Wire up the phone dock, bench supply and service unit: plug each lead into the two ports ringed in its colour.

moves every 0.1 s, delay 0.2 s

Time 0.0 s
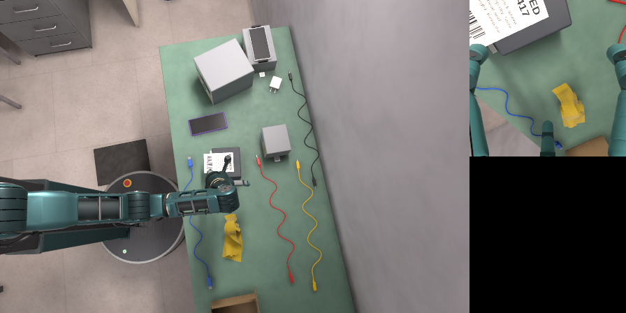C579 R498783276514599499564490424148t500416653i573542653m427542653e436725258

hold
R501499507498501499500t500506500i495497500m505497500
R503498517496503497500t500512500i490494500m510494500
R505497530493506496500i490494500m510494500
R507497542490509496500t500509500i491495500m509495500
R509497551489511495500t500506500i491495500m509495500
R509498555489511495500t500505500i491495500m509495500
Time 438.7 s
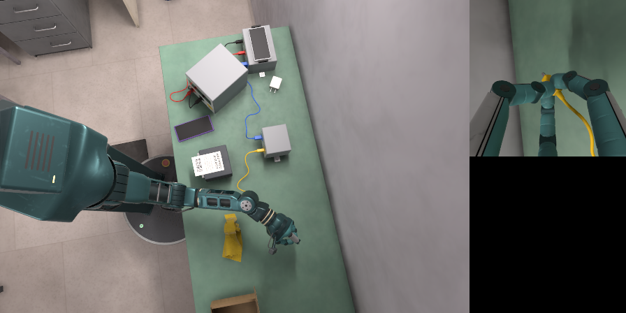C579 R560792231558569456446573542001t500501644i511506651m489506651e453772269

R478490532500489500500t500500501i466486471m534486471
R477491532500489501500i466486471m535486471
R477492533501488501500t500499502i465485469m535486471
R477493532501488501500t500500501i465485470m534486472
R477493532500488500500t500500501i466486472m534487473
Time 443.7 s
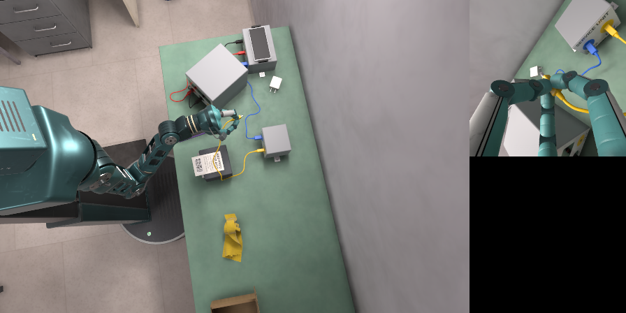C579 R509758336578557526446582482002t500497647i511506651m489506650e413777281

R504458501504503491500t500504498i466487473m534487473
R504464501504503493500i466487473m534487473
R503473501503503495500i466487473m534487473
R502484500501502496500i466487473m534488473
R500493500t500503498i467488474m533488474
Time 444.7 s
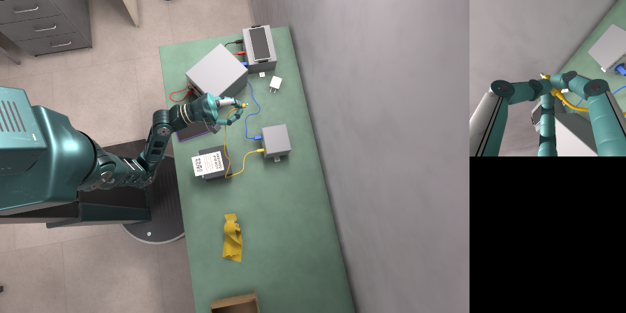C579 R512733336588540523461591491002t500497647i511506651m489506650e423776291

R514504517500500497500t500504498i466488473m534488473
R518505522500500497500i466488473m534488473
R521505524501499497500i466488473m534488473
R522506523501499497500i466488473m534488473
R521506522501499497500t500503498i467488474m533488474
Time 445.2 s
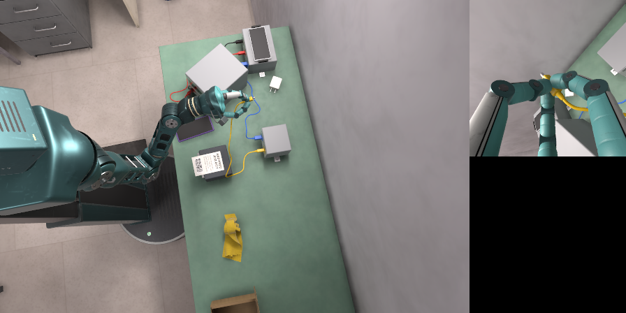C579 R519735344590538523464593491002t500497647i511506651m489506650e426775294

R521505522501498497500i467488474m533488474
R518505520501498498500i467488475m533488475
R515504516502498499500i467488475m533488475
R509502510i467488474m534488474
Ri466488473m534488473
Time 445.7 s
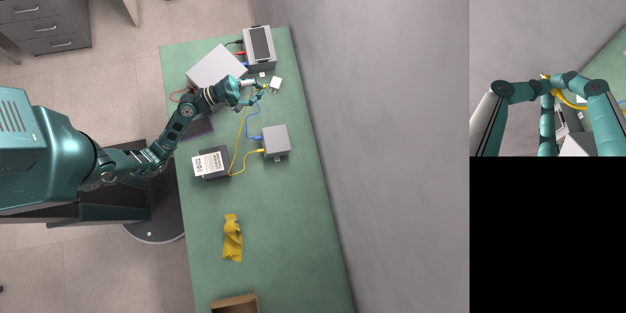C579 R530738355591533526468594492002t500497647i511506651m489506650e432773300

Ri466488473m534488473
R500499500t500504498i466488473m534488473
Ri466488473m534488473
R498504499i466488473m534488473
R494512495499500501500i466488473m534488473
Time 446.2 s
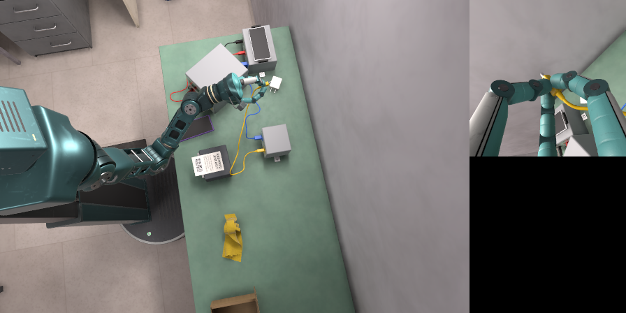C579 R532738357591532527468595492002t500497647i511506651m489506650e434773302

R489521492499501503500t500503498i467488474m534488474
R485529488498501504500i467488474m533488474
R483533487498500504500i467489474m533489474
R482536486498500505500i467489474m533489474
R482537486498500505500i466488474m534488474
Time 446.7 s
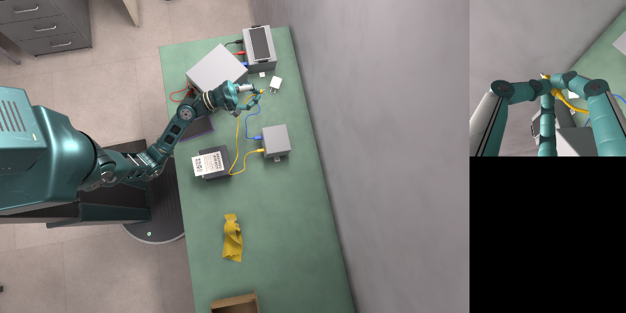C579 R526749353589537526464593491002t500497647i511506651m489506650e429775297

R482537486498500505500t500504498i466488473m534488473
R480536487498499505500i466488473m534488473
R478535488498498504500i466488473m534488473
R475533489498498504500i466488473m534488473
R472532490498497504500t500503498i467488474m534488474
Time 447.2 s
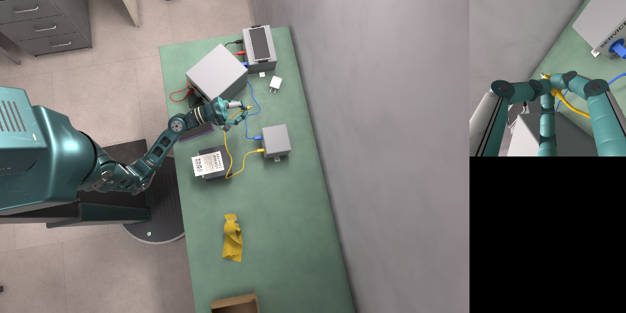C579 R516768346585545525457589487002t500497647i511506651m489506650e416777284

R470529491498496504500i467489474m533489474
R468526492497494505500i467489475m533489475
R465524495497492505500i467489475m533489475
R464522497498491505500i466488474m534488474
R464521501498490505500i466488473m534488473
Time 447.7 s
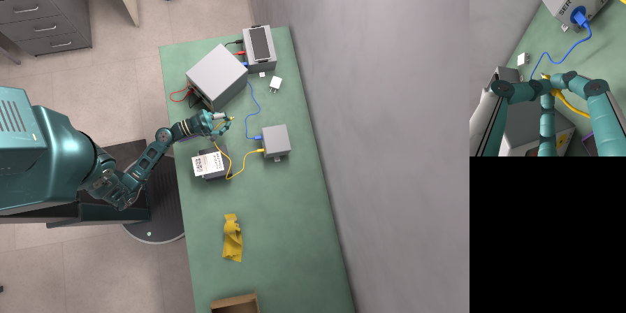C579 R499784342579553530451585479002t500497647i511506651m489506650e405775271

R464520506497489505500i466488473m534488473
R465520511497488505500t500504498i466488474m534488474
R469519517498488505500i466488473m534488473
R475517519499489504500i466488473m534488473
R482513517499491502500i466488474m534488474
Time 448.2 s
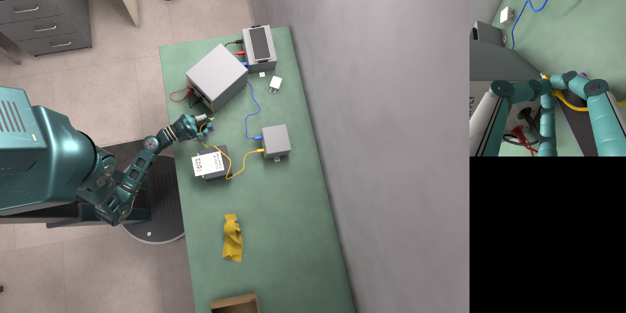C579 R480796345567561542449579466002t500497647i511506651m489506650e401772258

R489509511499495502500t500503498i467489474m534489474
R495503505i467489475m533489475
R499501501500499500500t500502498i467489475m533489475
R500500500i467489475m533489475
Rt500503498i466489474m534489474
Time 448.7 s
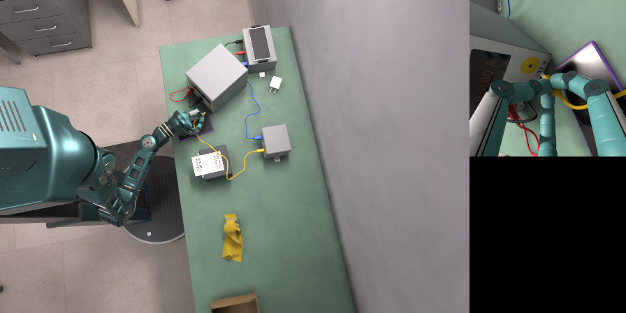C579 R473801352560564548451577460002t500497647i511506651m489506650e404772256

Rt500506497i463486469m537486468
R502500503t500507496i462485466m539485466
R505500506500499501500i463486469m537486469
R506500508i464487469m537487469
R506500508500499500500t500505497i464487470m536487470
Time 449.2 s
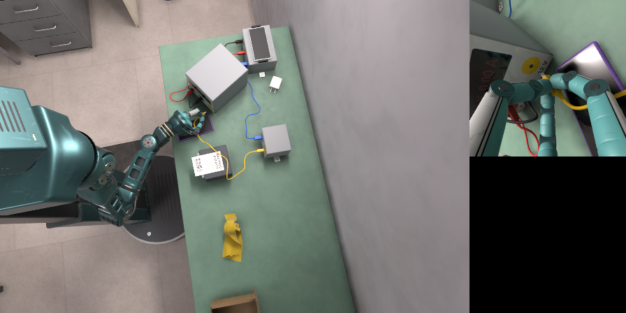C579 R473801353560564549451577459001t500498646i511506650m489506650e404772257

R506500508500499500500i464487471m536487471
R505500506i465487471m536487471
R503500504499499500500t500504497i465488471m536488471
Ri465488471m535488471
R500500500500500500500i465488471m535488471
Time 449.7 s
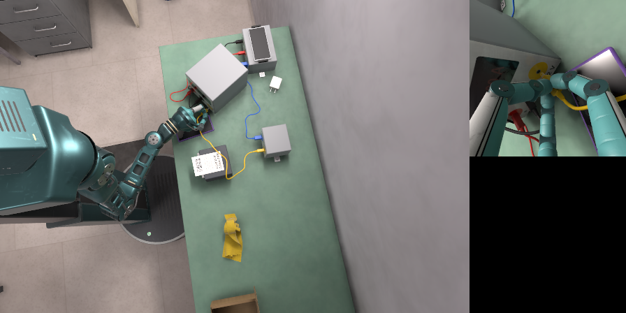C579 R476801357559564549451577458001t500498646i511506651m489506650e404773262

Rt500505497i464487469m537487469
Rt500506497i462485467m538486467
Ri462485466m539485465
R501501501i463486468m538486468
R502501502500499500500t500505497i463487469m537487468
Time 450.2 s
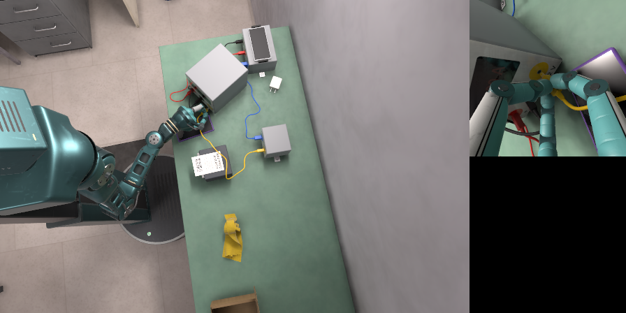C579 R477801357558564549451577458001t500498646i511506650m489506650e405773262

R502501502t500504497i464487470m537487469
R502500501t500503498i464488471m536488470
R501500501i465488471m536488471
Ri464488470m536487470
Rt500504498i464487470m537487469
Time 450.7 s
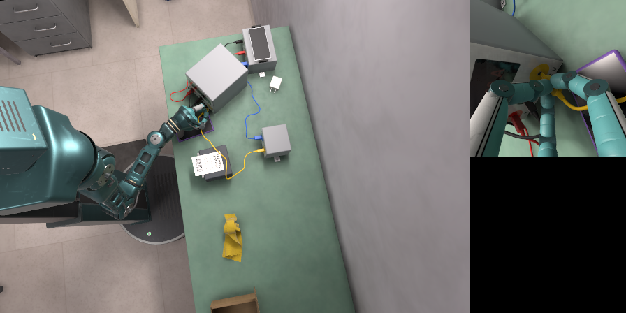C579 R477801358558564550452577457001t500498646i511506650m489506650e404774263

Ri463487470m537487469
Ri464487470m537487469
R500499500i464488470m537488470
R499498501t500503498i464488471m536488470
Ri465488472m536488471
R501499501t500502499i465488472m536488471
R502500502i465488472m536488471
R502500502i464488471m536488470
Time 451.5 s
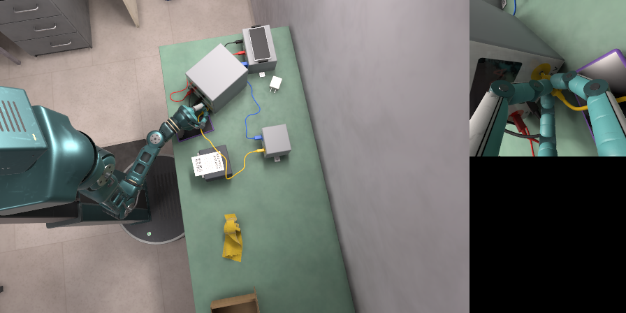C579 R477801358558564550452577457001t500498646i511506650m489506650e405774263

R502500502i464488471m536488470
R503499502i464488472m536488471
Ri465489472m536488471
R502500502i465489472m536489471
Rt500501499i465489472m536489471
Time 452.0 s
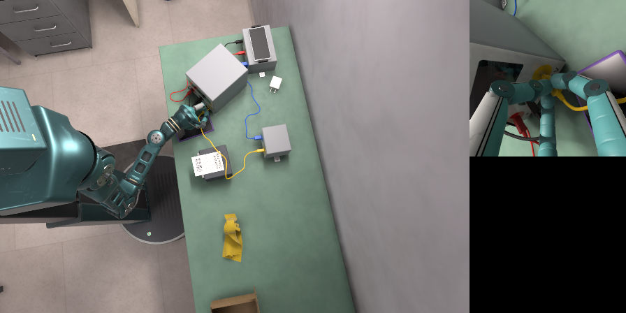C579 R478801359558565550452576457001t500498646i511506650m489506650e405774264

Ri465489473m536489472
Ri465489472m536489471
R502499502t500503499i463488470m537488470
R502498502i463487469m538487469
R502499502i463487469m538487468
R502500503i463488470m537488469
Rt500501499i464489471m536489470
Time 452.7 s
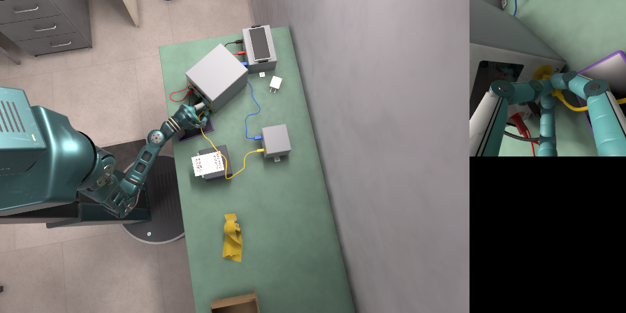C579 R478801359558565550452576457001t500498646i511506650m489506650e405774264

R503501502t500501500i465489473m536489472
R504501502t500499500i465490473m535490472
R504500502t500501500i465489472m536489472
Ri465489473m536489472
R503499503t500502499i463488469m537488469
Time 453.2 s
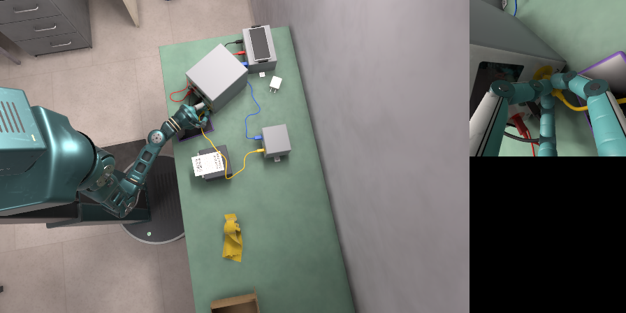C579 R478801359558564550452576457001t500498646i511506650m489506650e405774265

Ri464489471m537488470
Rt500501499i464489471m537489470
R503500503t500501500i464489472m536489471
Ri464489471m537488470
Rt500503499i463488469m538488468
R503499503t500502499i463488470m538488469
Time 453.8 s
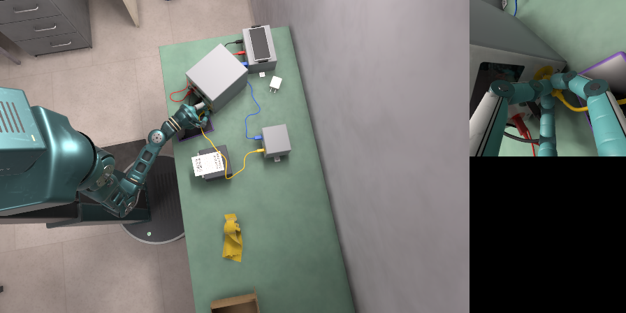C579 R478801359558565550452576457001t500498646i511506650m489506650e405774265

Ri464489471m537488470
Rt500501500i464489472m536489471
R503500504t500499500i464490472m536489471
R503501504i465490473m536490472
R504502503i465490473m536490472
R504501502t500502499i462488469m538488468
R505499502t500504498i460486463m540486463
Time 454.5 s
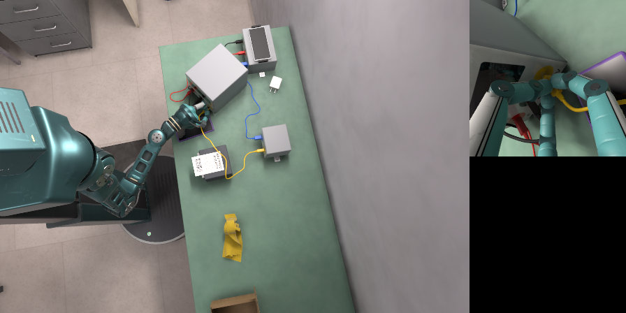C579 R478801359558565550452576457001t500498646i511506650m489506650e405774265

R504499503t500505498i460486463m540486464
Ri461487466m540486465
Rt500504498i461487466m540486465
Ri461487467m539487466
Rt500502499i462488468m539487467
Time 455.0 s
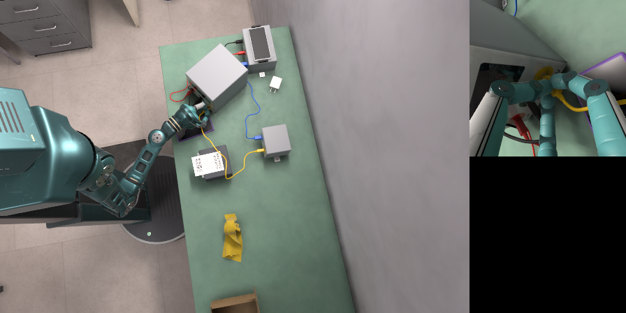C579 R478801359558565550452576457001t500498646i510506650m489506650e405774265

Ri462488469m538488468
Rt500501499i466489474m534489473
R502500502t500501500i485495492m516494492
R501500501t500499500i500500501m500500501
Ri501500500m499500500
R501500501t500498500i501500499m499501499
Rt500497500i501500499m499501499
Rt500494501i503502499m497502499
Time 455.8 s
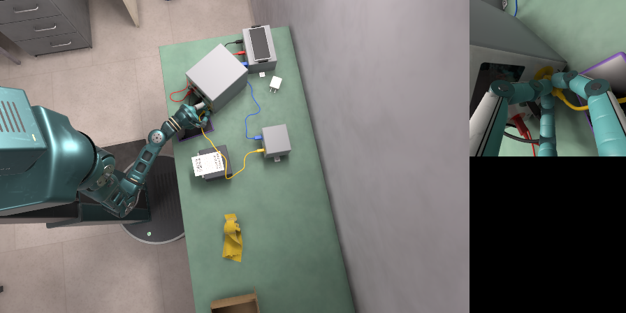C579 R478801359558564550452576457004t500498646i512507652m487507651e405774265

R499501499501500499500t500488504i505503501m494503501
R496503497502500498500t500487505i507504501
R494504496503499497500t500489505i504503502m497502502
R494503496504499496500t500493503i501501501
R494503497504499496500t500496502
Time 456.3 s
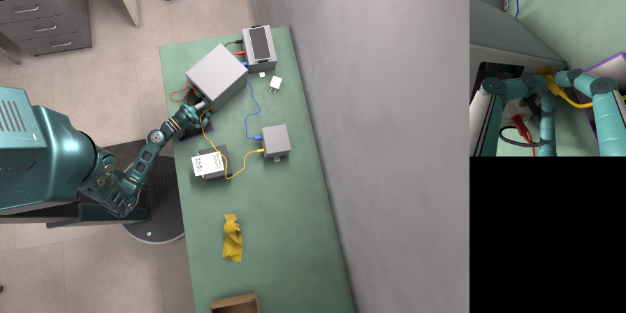C579 R478801359559563551453578458019t500486649i517510651m482510651e405774264

R494503497504499496500
R495502498503499497500t500498500
R495502498503499497500t500499500
R496501498
R498501499
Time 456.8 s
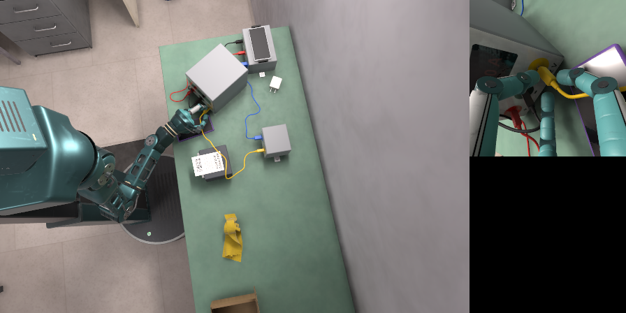C579 R475803357562555556459583463026t500479652i519511652m481511652e404773260

hold
hold
R502501500t500501500i499499500m501499500
R503501499t500505500i496498500m504498500
R502501499
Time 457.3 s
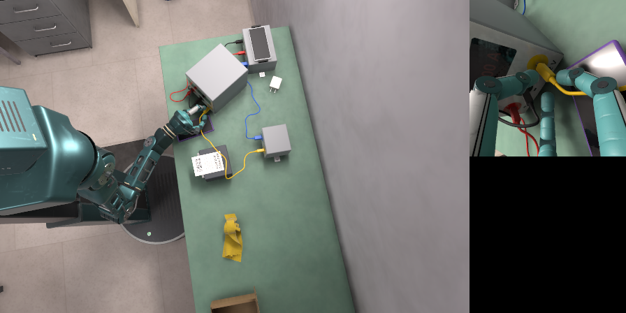C579 R474803357563553557461585464026t500478652i519511652m481511652e404772259

Rt500505500i496498500m504498500
Rt500505500i496498500m504498500
Rt500505500i499500500m504498500
Rt500505500m504498500
Rt500499500m504497500
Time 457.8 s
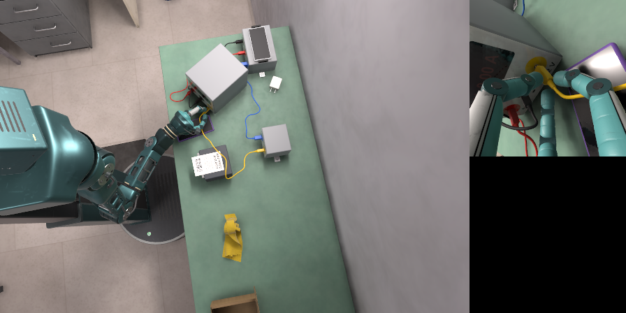C579 R475803357563553557461585464015t500485653i515509653m486508652e404773259

Rm504497500
Rm505497500
Rm505497500
Rt500501499i499499499m501499499
Rt500507497i491495496m508496495
